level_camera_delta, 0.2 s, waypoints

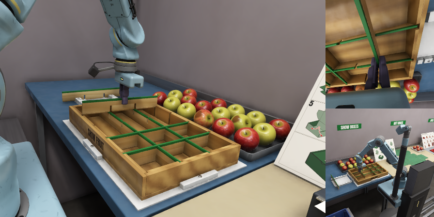R -106 213 732, -3 100 -2, -59 0 81, 4. Base. Camera 299, 2 30 95, 100 -8 0

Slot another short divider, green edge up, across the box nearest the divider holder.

R500509499501500499496 B500500500
